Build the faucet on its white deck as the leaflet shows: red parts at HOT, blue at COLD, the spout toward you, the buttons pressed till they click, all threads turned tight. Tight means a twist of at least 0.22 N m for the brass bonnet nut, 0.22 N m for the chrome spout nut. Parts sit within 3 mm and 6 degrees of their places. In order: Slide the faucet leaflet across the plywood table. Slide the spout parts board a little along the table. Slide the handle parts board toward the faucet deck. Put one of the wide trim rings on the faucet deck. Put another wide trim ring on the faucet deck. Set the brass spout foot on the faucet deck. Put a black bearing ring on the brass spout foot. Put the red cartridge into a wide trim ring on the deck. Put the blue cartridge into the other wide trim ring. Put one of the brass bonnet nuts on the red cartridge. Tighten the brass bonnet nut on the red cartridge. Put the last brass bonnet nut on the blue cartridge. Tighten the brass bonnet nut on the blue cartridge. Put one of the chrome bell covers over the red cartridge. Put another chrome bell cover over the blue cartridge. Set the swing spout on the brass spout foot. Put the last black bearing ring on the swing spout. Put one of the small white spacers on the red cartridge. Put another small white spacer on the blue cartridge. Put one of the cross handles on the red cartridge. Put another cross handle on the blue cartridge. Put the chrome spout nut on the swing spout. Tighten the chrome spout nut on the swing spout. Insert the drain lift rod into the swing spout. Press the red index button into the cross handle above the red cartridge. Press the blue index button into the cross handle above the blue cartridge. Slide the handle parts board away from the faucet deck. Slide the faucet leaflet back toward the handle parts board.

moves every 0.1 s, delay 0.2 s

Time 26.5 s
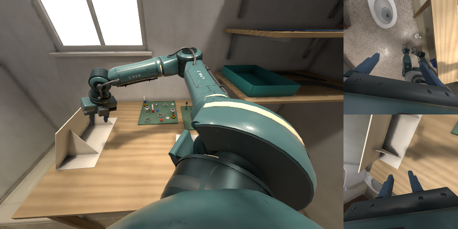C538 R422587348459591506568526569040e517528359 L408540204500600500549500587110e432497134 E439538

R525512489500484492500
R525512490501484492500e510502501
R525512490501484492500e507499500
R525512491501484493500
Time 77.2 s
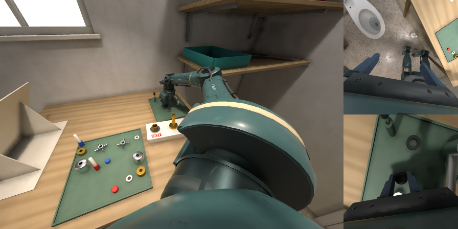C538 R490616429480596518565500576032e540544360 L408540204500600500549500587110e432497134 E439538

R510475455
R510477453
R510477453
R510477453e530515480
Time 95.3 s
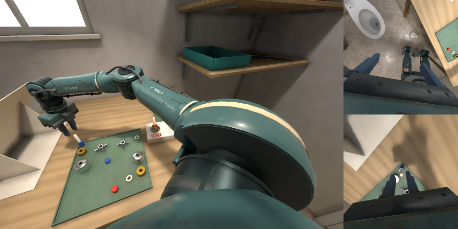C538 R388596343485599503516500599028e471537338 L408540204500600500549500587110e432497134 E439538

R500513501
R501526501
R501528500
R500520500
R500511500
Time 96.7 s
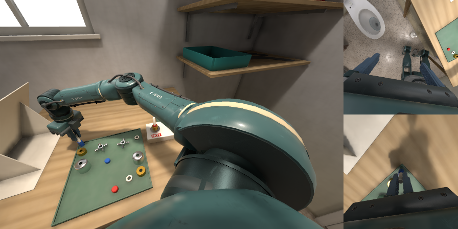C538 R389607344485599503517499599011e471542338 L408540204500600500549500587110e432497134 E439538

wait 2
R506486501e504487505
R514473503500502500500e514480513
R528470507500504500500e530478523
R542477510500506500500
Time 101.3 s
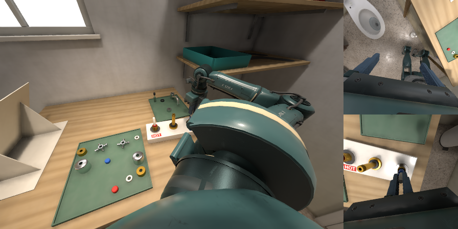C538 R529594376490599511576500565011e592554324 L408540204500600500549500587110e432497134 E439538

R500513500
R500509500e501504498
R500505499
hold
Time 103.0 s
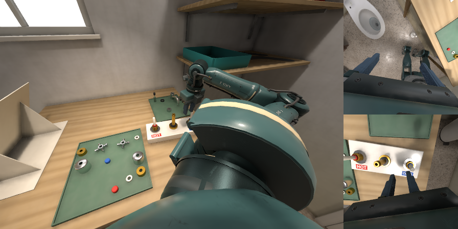C538 R521589367492599512583500556034e590554327 L408540204500600500549500587110e432497134 E439538

R468512463498514499500e480491525
R469512463498514499500e477491527
R469513464497514500500
R468513464497514500500
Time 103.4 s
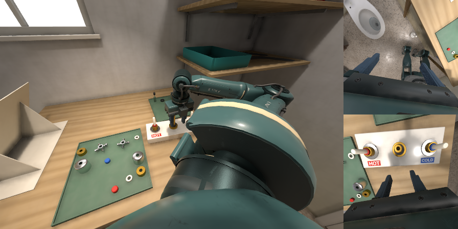C538 R507594351496599510593500537049e583550336 L408540204500600500549500587110e432497134 E439538

R468513463497514500500
R468512463497515500500
R468512463497515501500
R468513463497514501500
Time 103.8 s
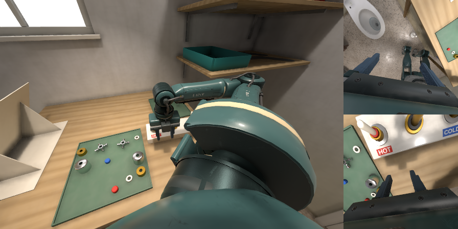C538 R493600335499600507598500518049e567545349 L408540204500600500549500587110e432497134 E439538

R468513463497514500500e435492517
R469514465498514500500e435493512
R474517472498511501500
R481518479498508501500
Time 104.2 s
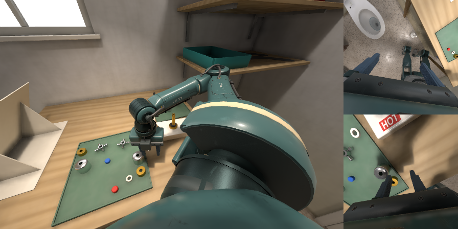C538 R479606319500600503600500496049e540541360 L408540204500600500549500587110e432497134 E439538

R490511489
hold
R500500500
hold
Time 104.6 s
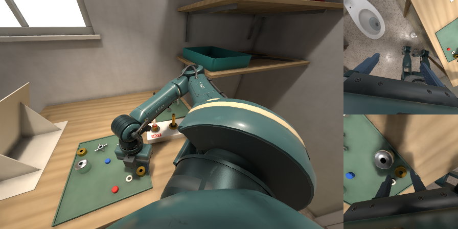C538 R470612310499600501599501484049e523542361 L408540204500600500549500587110e432497134 E439538

R500500500500501500500
hold
R501500500500500500500
hold
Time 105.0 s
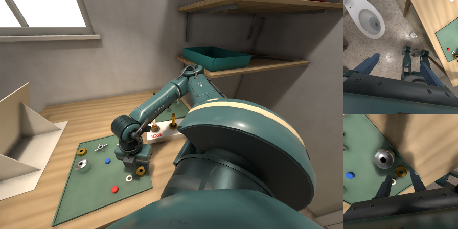C538 R470612310499600501599501484049e523542361 L408540204500600500549500587110e432497134 E439538

hold
hold
R500510501
R500519501
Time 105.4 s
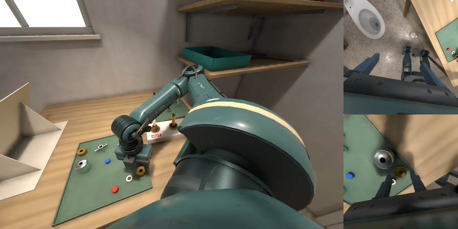C538 R471612309499600501599501484049e523543361 L408540204500600500549500587110e432497134 E439538

R500519500
R500513500
R500507500
hold
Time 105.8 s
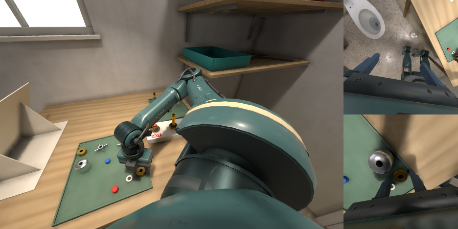C538 R471619310499600501599501484049e522545361 L408540204500600500549500587110e432497134 E439538

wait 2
R500500500500500500460
R500500500500500500460
R500500500500500500460
R500500500500500500462
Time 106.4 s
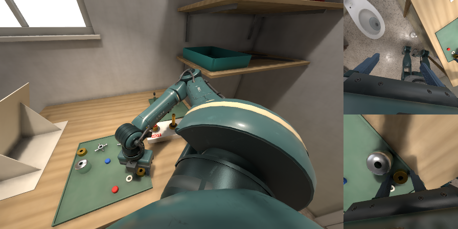C538 R471620310499600501599501484047e522546361 L408540204500600500549500587110e432497134 E439538

hold
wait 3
R500485501500499500500
R500470505500498500500
R502464516500494500500
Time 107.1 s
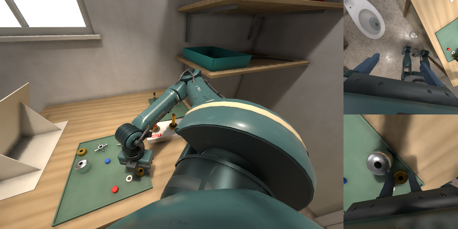C538 R471620310499600501599501484036e522546361 L408540204500600500549500587110e432497134 E439538

R505464527500490500500
R507470537500487500500
R507476543500484499500
R507480545500483499500
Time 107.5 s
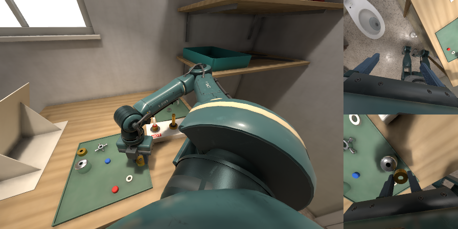C538 R472606316499600501600501492036e532541361 L408540204500600500549500587110e432497134 E439538

R507482546501483500500
R507482546501483500500
R507482546501482500500
R508483546500482500500
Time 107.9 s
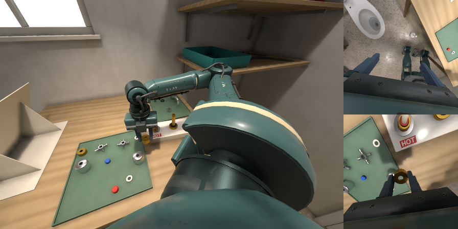C538 R475596336499600500599501517036e547541358 L408540204500600500549500587110e432497134 E439538

R508484545500483500500
R506491538501486500500
R504499529501489500500
R503502516501493499500
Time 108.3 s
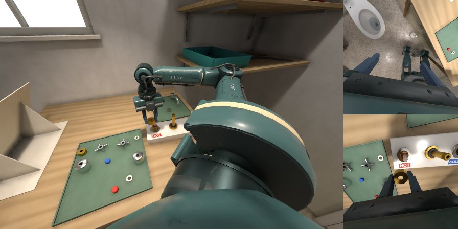C538 R478589355499600500591501541036e554541356 L408540204500600500549500587110e432497134 E439538

R501501505
hold
hold
R500500500
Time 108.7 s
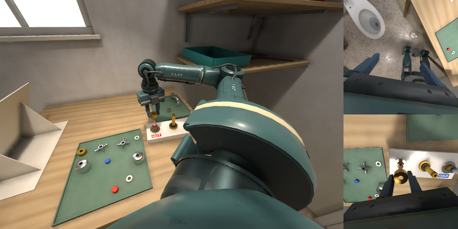C538 R480589363500600501586500551036e554542356 L408540204500600500549500587110e432497134 E439538

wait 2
R500510500
R500519500
R500518500
R500512500
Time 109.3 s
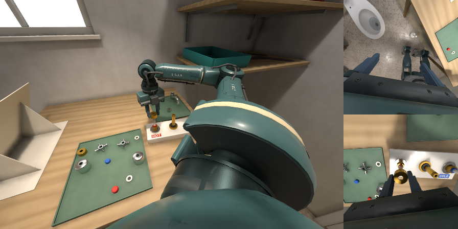C538 R480590364500600501586500551036e554542356 L408540204500600500549500587110e432497134 E439538

R500506500
hold
hold
R499499500500479500500
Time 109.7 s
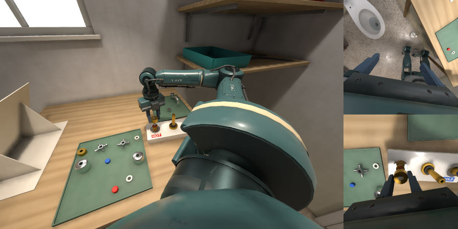C538 R480596364500600501586500551036e555542356 L408540204500600500549500587110e432497134 E439538

R499499500499458500500
R500500500499451500500
R500500500500451500500
R500500500500450500500
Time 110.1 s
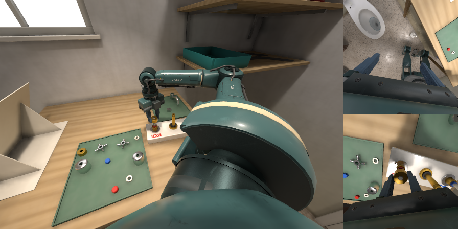C538 R479596364500600501567500575036e554543356 L408540204500600500549500587110e432497134 E439538

R500500500500450500500
R500500500500450500500
R500500500500450500500
R500500499500450500500
